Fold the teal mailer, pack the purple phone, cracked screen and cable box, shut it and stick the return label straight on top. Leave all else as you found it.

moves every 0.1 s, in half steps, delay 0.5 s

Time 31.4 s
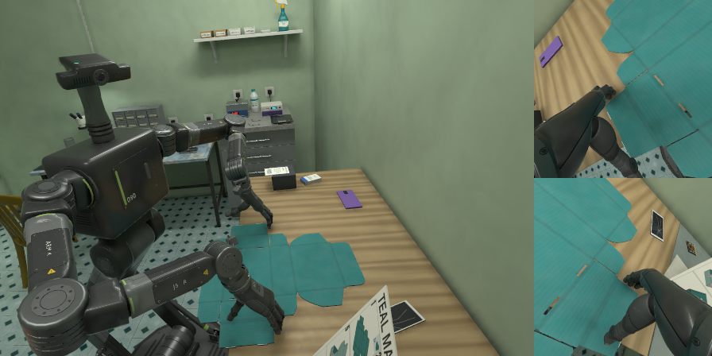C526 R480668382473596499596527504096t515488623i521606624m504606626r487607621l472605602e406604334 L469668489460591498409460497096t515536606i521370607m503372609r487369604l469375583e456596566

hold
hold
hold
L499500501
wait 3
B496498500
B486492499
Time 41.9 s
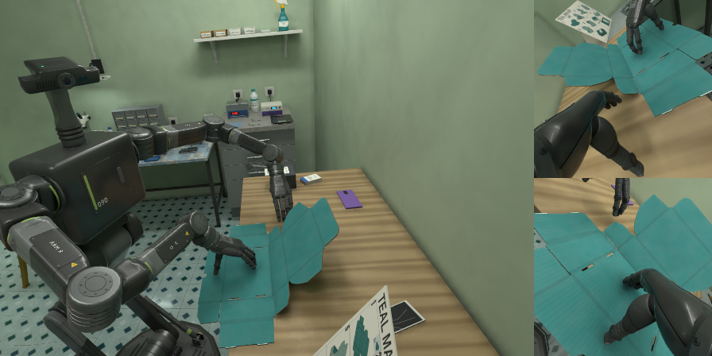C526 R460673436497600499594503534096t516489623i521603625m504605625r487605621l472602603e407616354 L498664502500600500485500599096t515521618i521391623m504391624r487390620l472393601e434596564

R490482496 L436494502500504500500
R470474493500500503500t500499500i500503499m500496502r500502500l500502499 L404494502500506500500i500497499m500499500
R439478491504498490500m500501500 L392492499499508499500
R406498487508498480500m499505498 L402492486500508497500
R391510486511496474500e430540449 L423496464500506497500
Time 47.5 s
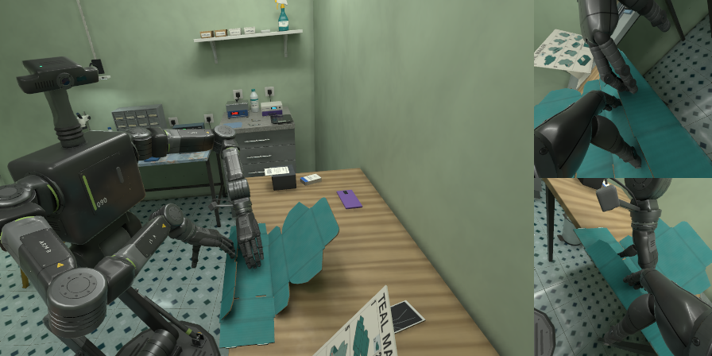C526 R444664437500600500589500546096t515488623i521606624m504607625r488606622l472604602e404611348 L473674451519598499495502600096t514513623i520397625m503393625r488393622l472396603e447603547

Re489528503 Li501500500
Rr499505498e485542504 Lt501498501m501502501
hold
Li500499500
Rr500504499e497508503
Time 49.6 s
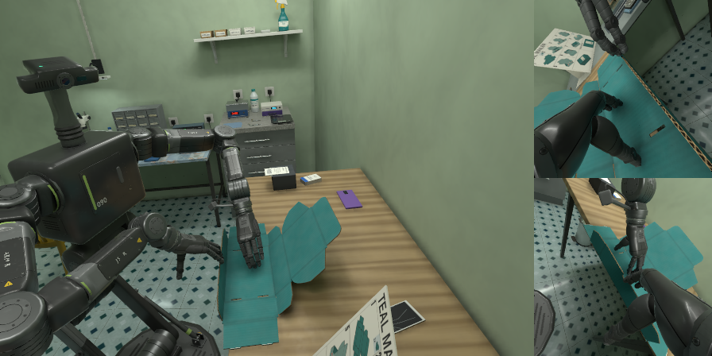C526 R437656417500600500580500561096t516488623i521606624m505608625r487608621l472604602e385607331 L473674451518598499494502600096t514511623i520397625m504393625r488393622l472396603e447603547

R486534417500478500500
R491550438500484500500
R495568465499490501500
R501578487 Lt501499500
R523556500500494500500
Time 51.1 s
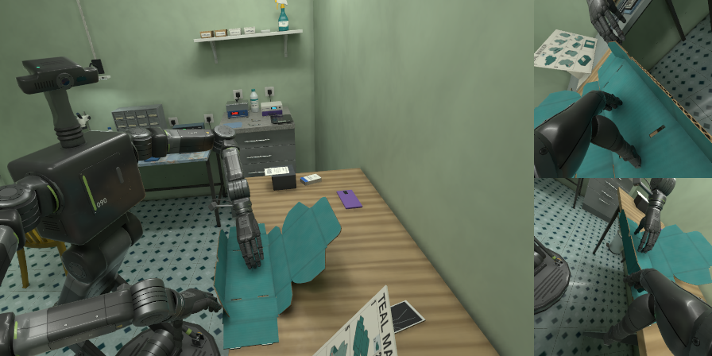C526 R443667379500600500540500592096t516488623i521606624m504606626r487607622l473604603e369603322 L473674451519598498495503600096t514512622i520395624m503394625r488393622l472396603e447603547

R528500558500484500500
R504504559500482500500
R485510558500480500500i500503499
R481508540500486500500
R490504519i501503499
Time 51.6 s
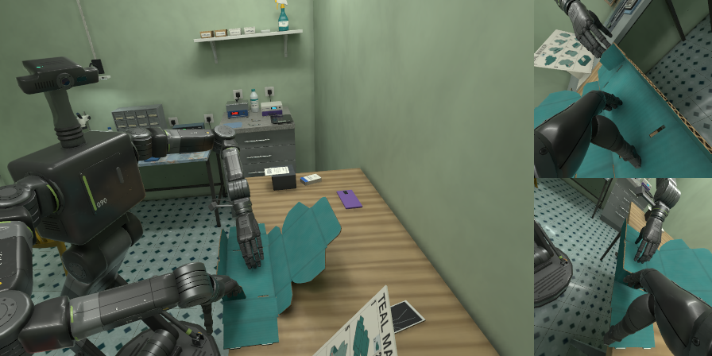C526 R458663387500600500519500598096t516488623i521606624m504605626r487607622l472602604e387605331 L473674451519598498495503600096t514512622i520395624m503394625r488393622l472396603e447603547

hold
R500500500500500500500 L499520507
hold
R501486499
R501452499
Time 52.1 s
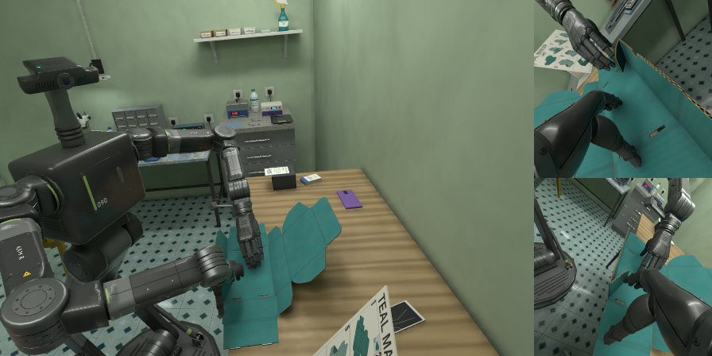C526 R459664400500600500504500600096t516488623i521605624m504607625r487607622l472602604e396607338 L473674451519598498495503600096t514512622i520395624m503394625r488393622l472396603e447603547

R505430489500502500500
R513440460500508500500e493464485
R522464432500516500500i500499500
R528484408500522500500
R532498403500524500500
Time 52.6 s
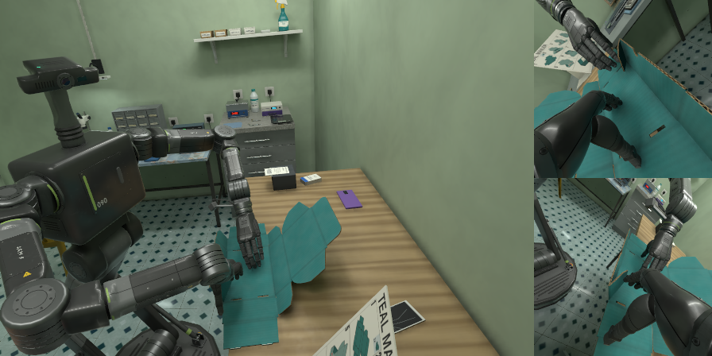C526 R458664400500600500503500600096t516488623i521607624m504607625r487607622l472602604e395606338 L473674451519598498495503600096t514512622i520395624m503394625r488393622l472396603e447603547

R538504415500526500500
R546510436499530501500
R553516465499534501500
R556522493500536500500e519502515
R560524508499538499500
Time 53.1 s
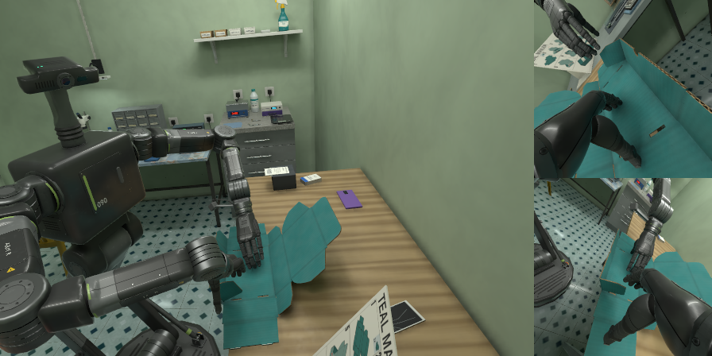C526 R462652388501600500513500599096t516488623i521606624m504607625r487607622l472602604e392600334 L473674451519598498495503600096t514512623i520395624m503394625r488393622l472396603e447603547

R562524513499538499500
R562526516500538500500
R563528519500538500500
R563528519499540499500
R560530516499538499500
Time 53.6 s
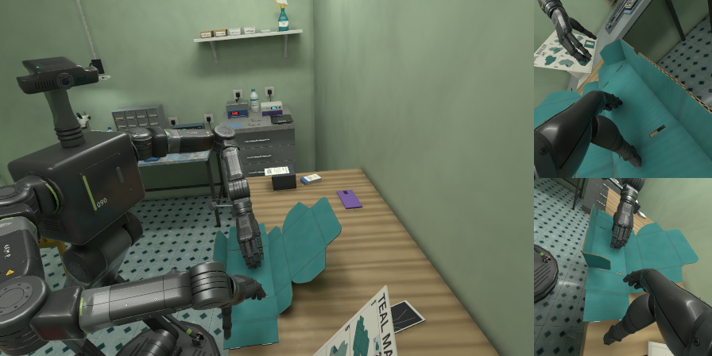C526 R474655375500600501539500592096t516488623i521606624m504607625r487607622l472602604e393601334 L473674451519598498495503600096t514512622i520395624m503394625r488393622l472396603e447603547

R553538515500534497500
R536546515499524499500e522512529
R509552517499512499500e509516514
R488540516499500499500e496514499
R472512503501488499500
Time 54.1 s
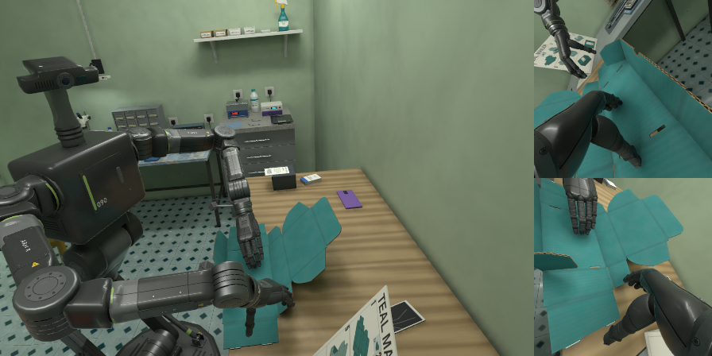C526 R489662378499600500568500574096t516488623i521606624m504607625r487607622l472602604e401603342 L473674451519598498495503600096t514512622i520395624m503394625r488393622l472396603e447603547

R460486498500476500500i501498501
R452476498499466501500
R448470505499462501500i502496502
R449464518499462501500i502497501
R457462528500466500500i502498501
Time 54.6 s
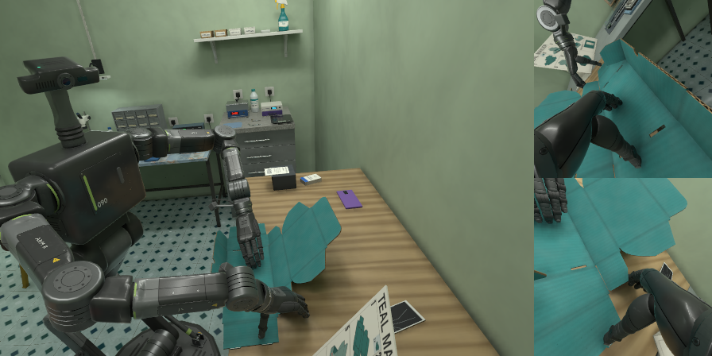C526 R496672382500600500579500561096t516488623i520607623m504607625r487607622l472602604e405606347 L473674451519598498495503600096t514512622i520395624m503394625r488393622l472396603e447603547

R464464540500474500500i502499500
R470472549e498482493
R477480558501502501500e501478496
R483492561501514501500i500502499e501486499
R491500564501518501500i500501499e510490507
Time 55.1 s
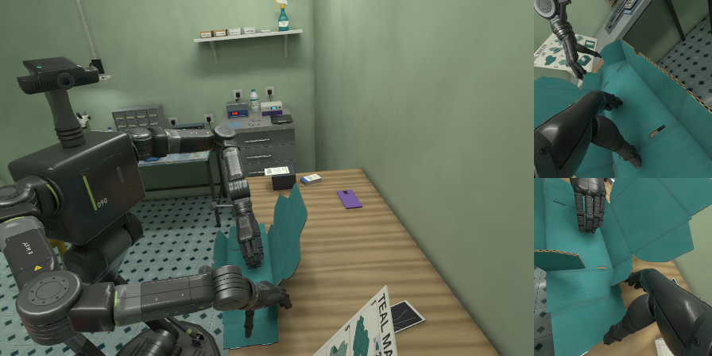C526 R485666383500600500561500579096t516488623i521605624m504607625r487607622l472602604e399605341 L473674451519598498495503600096t514512622i520395624m503394625r488393622l472396603e447603547

R501510565500518500500i499500500
R511518563500518500500i500498501
R516520552500516500500i500497501
R512512531i500499501
Ri500503500
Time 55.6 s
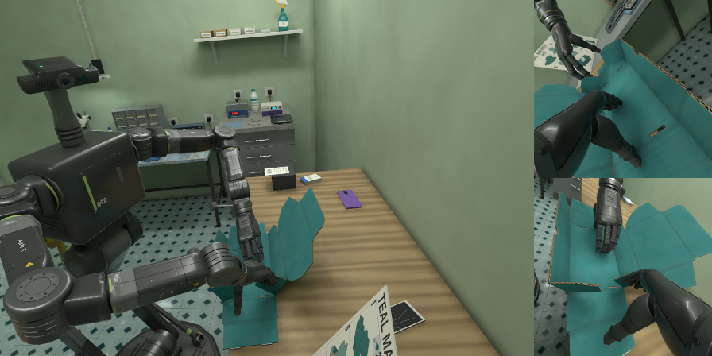C526 R478660395500600500556500583096t516488623i522603625m504607625r487607622l472602604e398601339 L473674451519598498495503600096t514512622i520395624m503394625r488393622l472396603e447603547

Ri500504499
Rm500500501
hold
R499496499
R493470499
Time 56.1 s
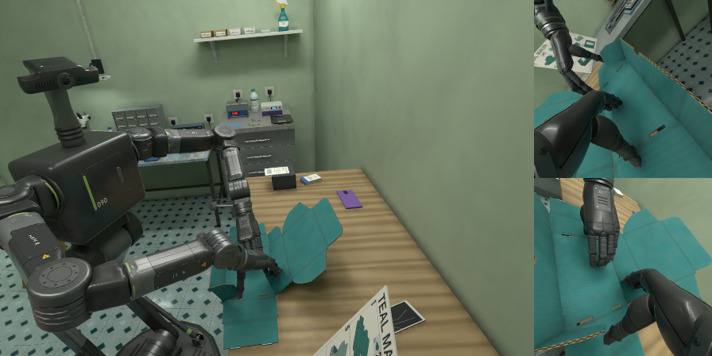C526 R479664409500600500567500575096t516488623i521601625m504606625r487607622l472602604e404601344 L473674451519598498495503600096t514512622i520395624m503394625r488393622l472396603e447603547

R484438496500502500500t500498499i500504498m500503499r500502499l500504498
R471430481500506500500t499491496i500510495m500510495r500507496l500509494
R460444461500510500500t497489494i500515492m500513492r500511493l499512491e460460455
R447468440500516500500t500491495i500514493m500509494
R438484426501520501500t501495497i500511494m500503497l499506495
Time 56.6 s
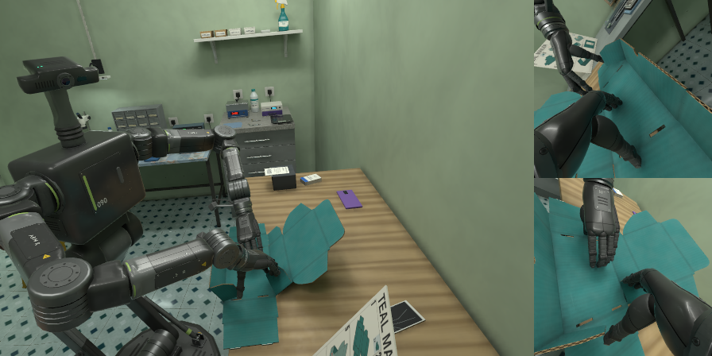C526 R479664409500600500566500575096t516488623i521603625m504606626r487607622l472602604e404601344 L473674451519598498495503600096t514512623i520395624m503394625r488393622l472396603e447603547

R434494419500522503500t501498499
R435500420500524503500i500505496
R434514436500526500500t500500499
R431532453500530500500i500504497
R429548470501532499500t500501500i500504497
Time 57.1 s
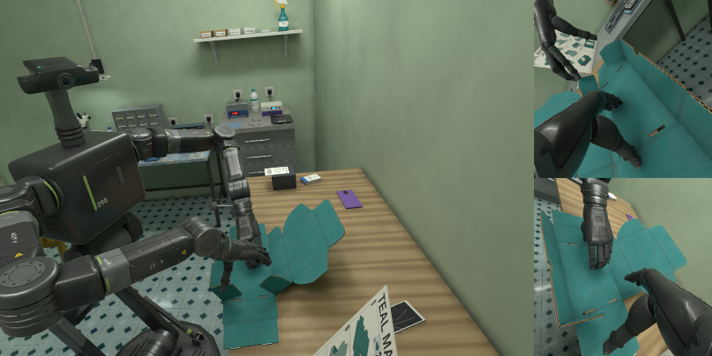C526 R471651402501600500571499570096t514477618i521613621m504617619r487617616l472611598e395593335 L473674451519598498495503600096t514512623i520395624m503394625r488393622l472396603e447603547

R428560480501536499500
R428568486501536499500
R433568488501536496500
R452574492501530493500e458540498
R470580496503520489500e473542505
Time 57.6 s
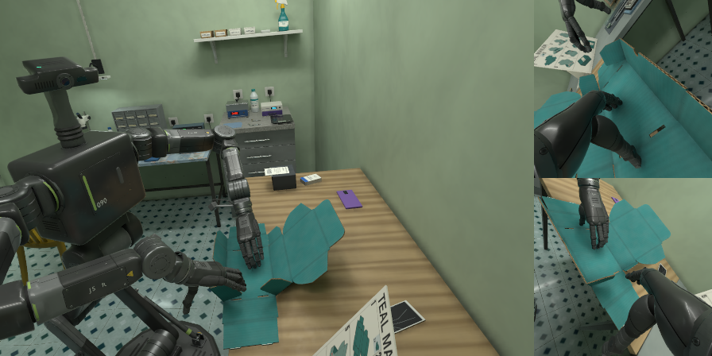C526 R454653384501600500585499552096t515476617i521616620m504617619r487618615l472612597e373593322 L473674451519598498495503600096t514512622i520395624m503394625r488393622l472396603e447603547

R489586503504512484500
R499590504504510482500
R506588506503508480500
R513576507504506482500
R530550507501504487500
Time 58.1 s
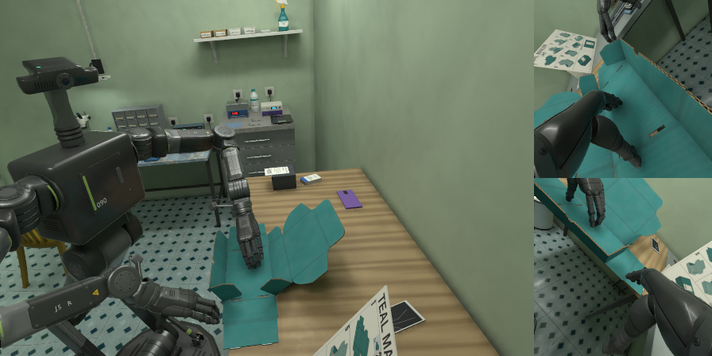C526 R437670380505600501597495524096t515477617i521616620m504617619r487618615l472612597e358602319 L473674451519598499495502600096t514512623i520395624m503394625r488393622l472396603e447603547

R543520505
R535502504
R518498501500500500500
hold
hold
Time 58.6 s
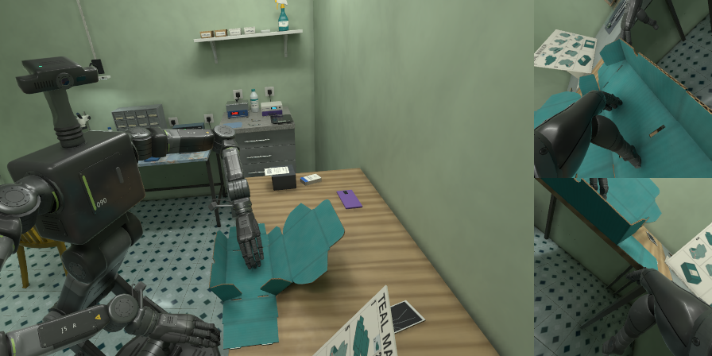C526 R436691382520598503597480515096t515477617i521616620m504617619r487618615l472612597e354617323 L473674451519598498495503600096t514512622i520395624m503394625r488393622l472396603e447603547

hold
R501474490499498504500
R501450482499494510500t500501501i501501499m500498502r500498502l499501499e507444479
R502434477497492514500t501502501i501501499
R504434482496490518500t500503501i500497500r500497502l500499500
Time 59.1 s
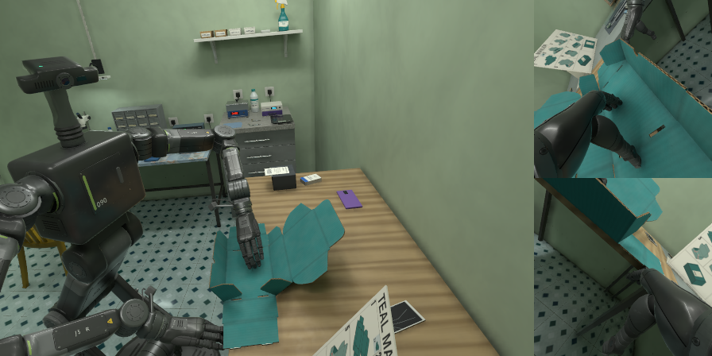C526 R442694382522597503596477515096t515477617i521616620m504617619r487618615l472612597e358620325 L473674451519598498495503600096t514512622i520395624m503394625r488393622l472396603e447603547

R507434487496486521500t500503501m500499501r500497502
R510438490495480523500i500500499
R517448488495472517500t500501501i500503498
R525458485496464510500
R529466481497460506500i500504497m500503499
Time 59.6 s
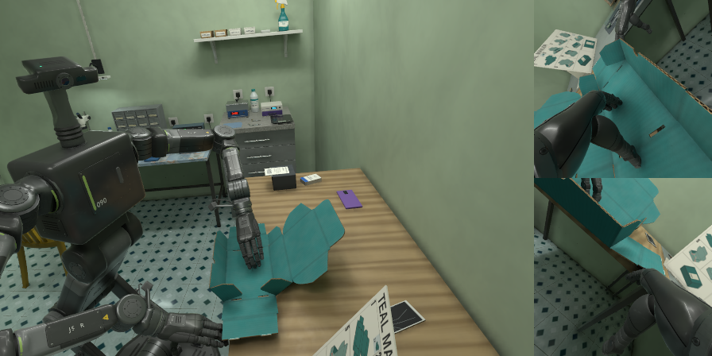C526 R442686379517598503597482518096t515478618i521614621m504614621r487617616l472610598e359612322 L473674451519598499495502600096t514512622i520395624m503394625r488393622l472396603e447603547

R531466483499460504500t500502501i500501499m500501500r500497501l499500500
R532470487501462501500t500503502
R532472492501460499500m499500501r500498501e528478508
R532474498503460497500
R533474501503460497500i501504498
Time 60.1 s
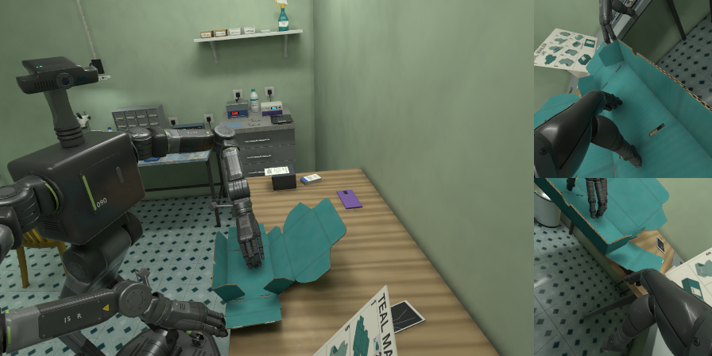C526 R444673375502600500593498537096t515481619i521609623m504610623r487614618l473608600e364597320 L474674451519598499494502600096t515512623i520395624m501394625r487393622l472396603e447603547

R533476504503460497500m500501500
R534476505501460499500t500503501i501500500m500497501r500500501l499499501
R536476512501460499500t500505502i500498501m500498501
R538474518501460499500t500513504i500494502m500496501
R541470526501460499500t500520504i500492502m500495500
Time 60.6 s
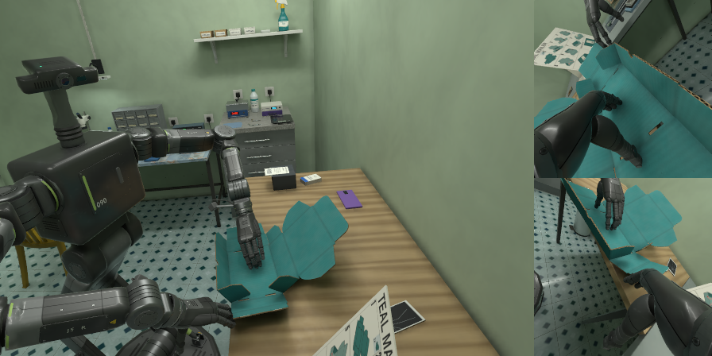C526 R450666372501600501575499566096t515484621i520606624m504610624r487608621l473606601e370590321 L474674451519598499494502600096t516512623i520395624m501393625r487393622l472396603e447603547

R542468532503460500500t500499500i500501500m500497501r499501499l500498501e568500536
R543470536503460500500t500494499m500497501
R542474538503460500500i500505499r498501498
R536478538503460500500
R533484538503460500500r499502499
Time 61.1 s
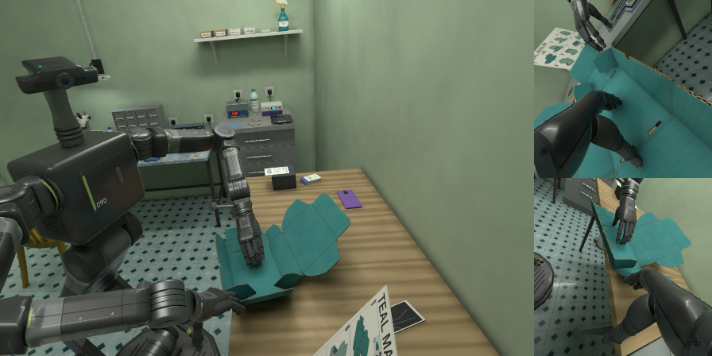C526 R458660373502600503549496587096t515489623i521603625m504608625r489604623l472605602e378593324 L474674451519598499493502600096t516513622i520395624m501393625r487393622l472396603e447603547

R532484539504460499500m498503499
R529482536504464499500t500504500i500499500m498500499r500497500l500501499
R520466511500480500500t500510501i500494500m498494500r500491500l500497502
R510448487494498500500t500513500i500491499m498489499r501488500l500495503e507464504
R504424490490506499500t500512500i500493499m498489500r501488500e497446492
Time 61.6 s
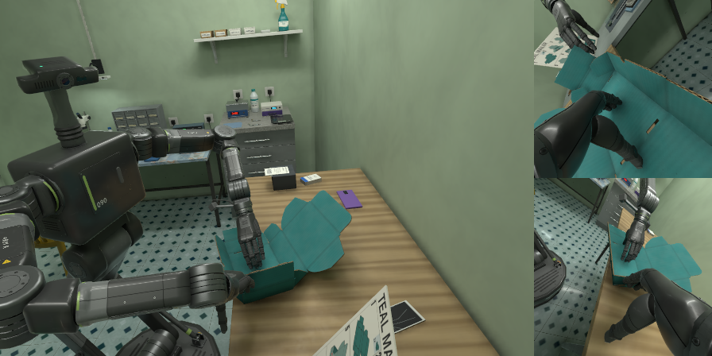C526 R467654380501600506516494599096t515491624i521603625m506601626r487602622l472603603e394594334 L474674451519598499493502600096t516513622i519394624m500392625r487393622l472396603e447603547

R500418506487504499500t500510499i500492499m499489499r500489500l500494503
R499442513490502499500t500506500i500495500m499495500r500495500l500491504
R499474507t500505500i500495500m500496500r500496500l500490503
Ri500495500l501490502
Rt500505500i500497500
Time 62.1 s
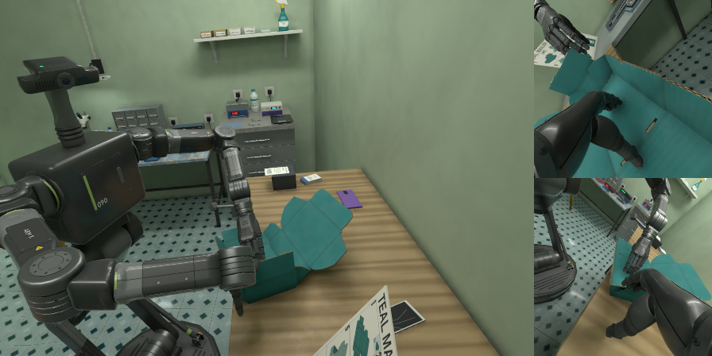C526 R473647384500600506493494600079t515500625i521594626m505593626r487594622l472601604e404593343 L474674451519598499493502600096t516513622i519394624m500392625r487393622l472396603e447603547

Rt501516499i500492500m500496500l500498500
Rt500502500i500498500m500499500
R499500501t500495500m500501500
R497498503m500502500
hold
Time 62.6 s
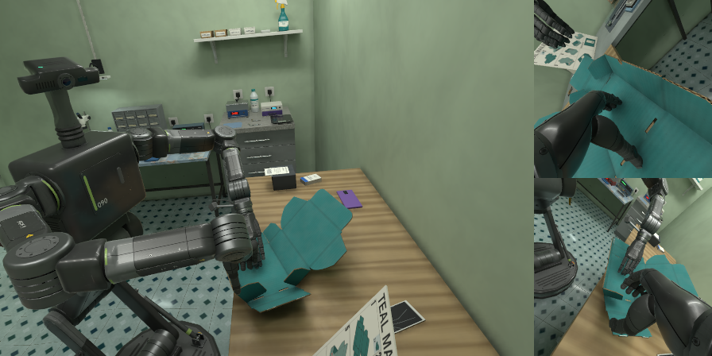C526 R473636385501600500495500600058t515511624i521585625m504583625r488583622l473587609e404585342 L474674451519598499494502600096t516513622i519394624m500392625r487393622l472396603e447603547

hold
hold
R514504500500510500500t500498500i500503500m500502500r500502500l500502500
R531512499501520501500
R540516499503526500500t500495500i500505500m500505500r500505500
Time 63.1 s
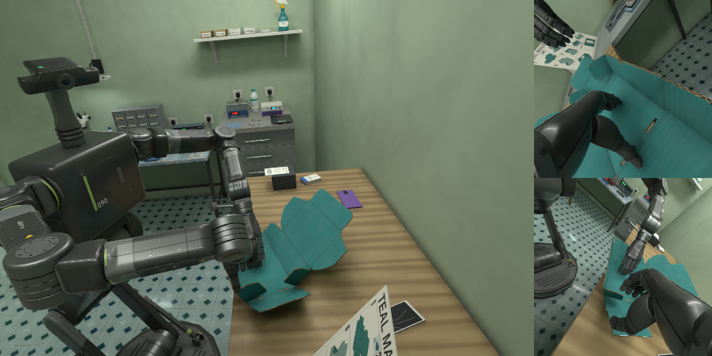C526 R473636385500600500495500600054t515513624i521582625m504582625r488583622l473585609e403585342 L474674451519598499494502600096t516513622i519394624m500392625r487393622l472396603e447603547

R541514501504528499500t500498500i500502500m500502500r500502500l500502500
R540514499503528497500t500494500i500505500m500506500r500506500l500505499
R540514499501528499500t500498500i500502500m500502500r500502500l500503500
R538512501501526499500t500493500i500506500m500506500r500506500l500505498e512502514
R540512502503526497500t500498500i500502500m500502500r500502500l500502499e510502513
